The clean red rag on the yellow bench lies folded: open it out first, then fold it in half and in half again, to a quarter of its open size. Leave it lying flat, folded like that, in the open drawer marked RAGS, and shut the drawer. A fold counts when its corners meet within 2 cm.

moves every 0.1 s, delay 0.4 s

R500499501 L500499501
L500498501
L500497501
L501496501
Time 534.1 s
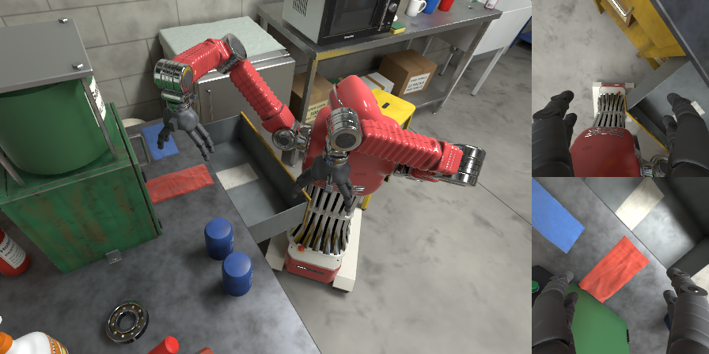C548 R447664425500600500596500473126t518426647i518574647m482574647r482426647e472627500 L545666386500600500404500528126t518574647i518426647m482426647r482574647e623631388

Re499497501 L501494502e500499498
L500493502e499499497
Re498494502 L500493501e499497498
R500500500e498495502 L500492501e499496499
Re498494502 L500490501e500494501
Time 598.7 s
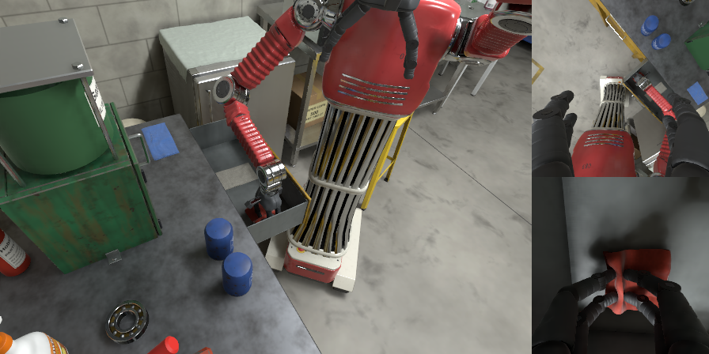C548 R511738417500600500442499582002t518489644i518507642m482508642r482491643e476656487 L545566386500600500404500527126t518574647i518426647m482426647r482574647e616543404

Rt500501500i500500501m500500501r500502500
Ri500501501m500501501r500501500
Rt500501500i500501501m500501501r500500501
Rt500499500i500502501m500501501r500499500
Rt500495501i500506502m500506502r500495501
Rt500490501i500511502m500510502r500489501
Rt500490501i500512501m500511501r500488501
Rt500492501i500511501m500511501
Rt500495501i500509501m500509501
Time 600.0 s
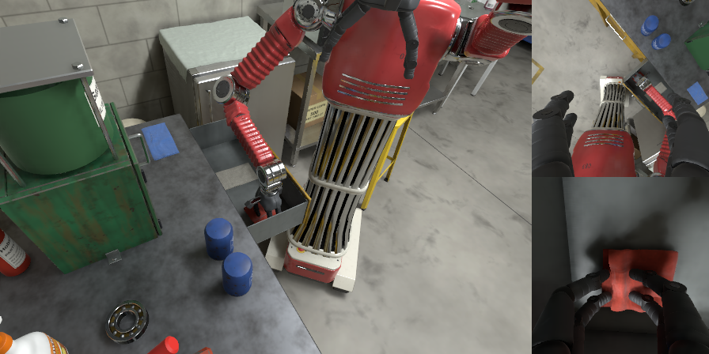C548 R511737417500600500442500582029t518476647i518522646m482522646r482478646e476656487 L545566386500600500404500527126t518574647i518426647m482426647r482574647e616543404

Ri500502501m500502501r500501500
Rm500501501
R500500501499500499500i500501501
R500500501498500498500i500500501m500500501
R500500501497500498500m500499500
Rm500499500
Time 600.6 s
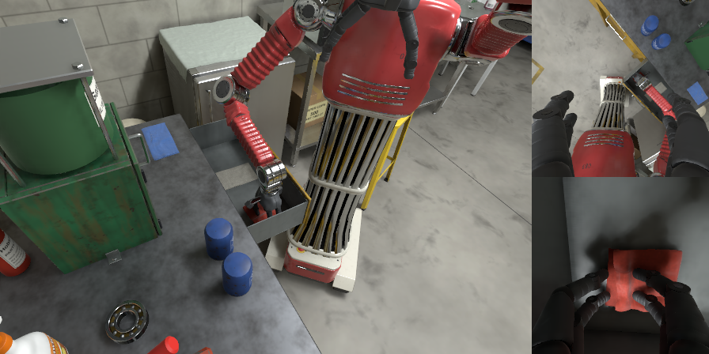C548 R511737417500600500442499582033t518477647i518525647m482526647r482477647e476656487 L545566386500600500404500527126t518574647i518426647m482426647r482574647e616543404

Ri500499500m500498500
hold
Ri500499500m500498500
Ri500499500
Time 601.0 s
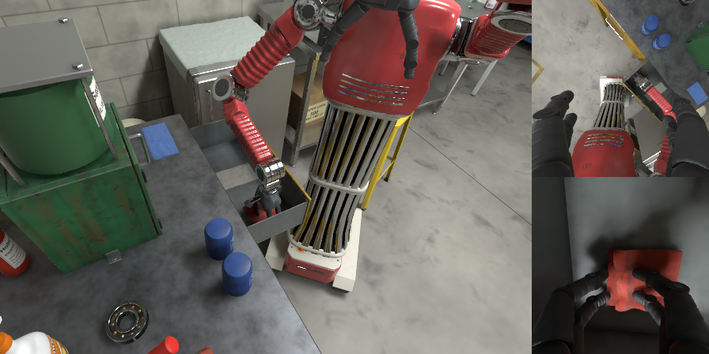C548 R511737417501600498442503582032t518477647i518525647m482525647r482477647e475655489 L545566386500600500404500527126t518574647i518426647m482426647r482574647e616543404

Ri500499500
R501500501499500499500i500499500
Ri500499500
Rm500499500
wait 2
Rt500504500i500497500m500497500r500504500
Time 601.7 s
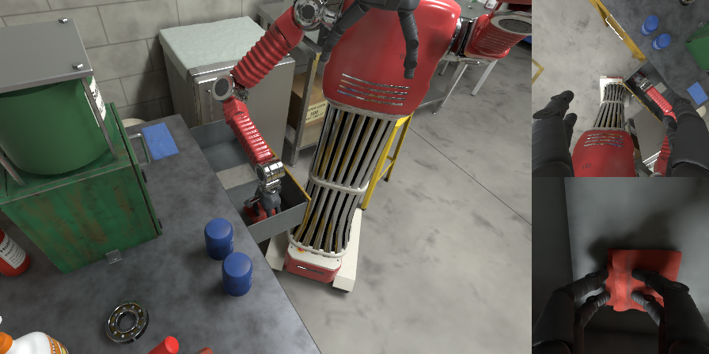C548 R511737417502600497442503582031t518477647i518523647m482523647r482477647e475655489 L545566386500600500404500527126t518574647i518426647m482426647r482574647e616543404

Rt500503499i500497499m500497499r500504499
Rt500511496i500486495m500485495r500515495
Rt500502500i500499500m500498500r500502500
R500499500t500503500i500497500m500497500r500504499
Rt500506498i500492498m500492497r500509497
Rt500510497i500487496m500488496r500513495
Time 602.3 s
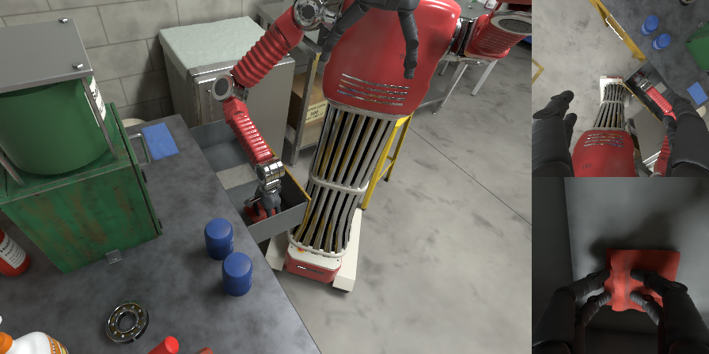C548 R511737417502600497442504582024t518480646i518520646m482520646r482480646e475655490 L545566386500600500404500527126t518574647i518426647m482426647r482574647e616543404

Rt500505498i500493498m500493498r500507498
Rt500500501i500500501m500500501r500501501
Ri500503502m500501502r500499502
Rt500499502i500504502m500502502r500498502
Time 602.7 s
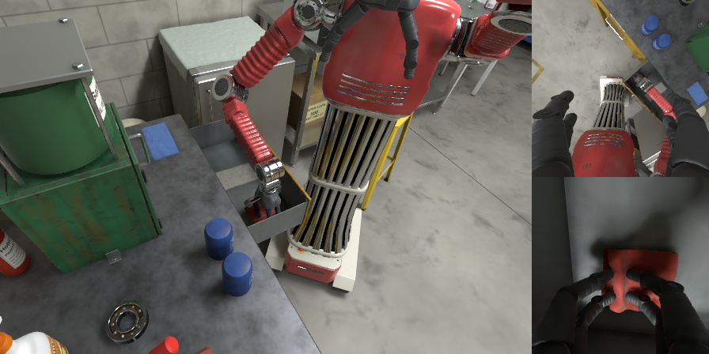C548 R511737417502600497442504582008t518487644i518512644m482511644r482490643e475655490 L545566386500600500404500527126t518574647i518426647m482426647r482574647e616543404

Rt500499501m500502501
Ri500502501
hold
R500498501t500504499i500495499m500495498r500505498
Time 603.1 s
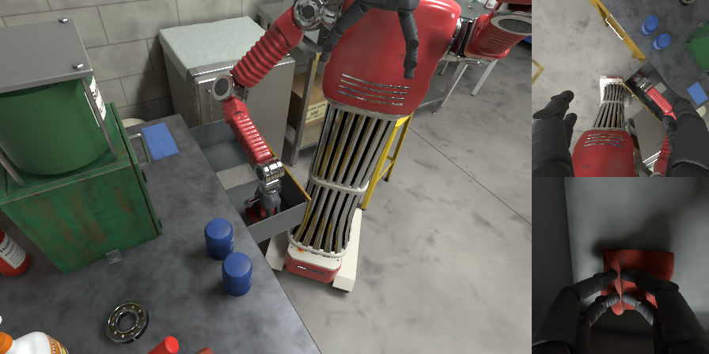C548 R511737417502600497442504582006t518489645i518511645m482510645r482490645e475655490 L545566386500600500404500527126t518574647i518426647m482426647r482574647e616543404

R500495501t500514494i500480491m500480491r500520490
R500492501501500501500t500524486i500467479m500467479r500533478
R498488502502500502500t500527483i500463473m500462473r500538472
R497485505502501502500t500527483
R495482507
R495482508500501500500
